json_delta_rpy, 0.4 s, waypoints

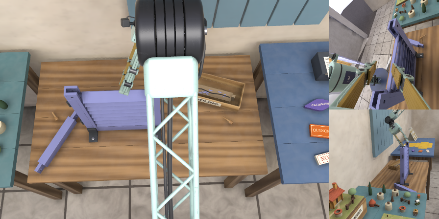R 732 12 415, -53 51 -68, 76 -6 -64, 54. Camera 215 -14 1428, 36 -8 -93, -22 -98 0

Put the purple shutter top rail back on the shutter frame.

{"arm": {"position": {"x": -79.6, "y": 143.6, "z": 4.5}, "rotation": {"roll": -8.1, "pitch": -14.3, "yaw": 23.4}}}
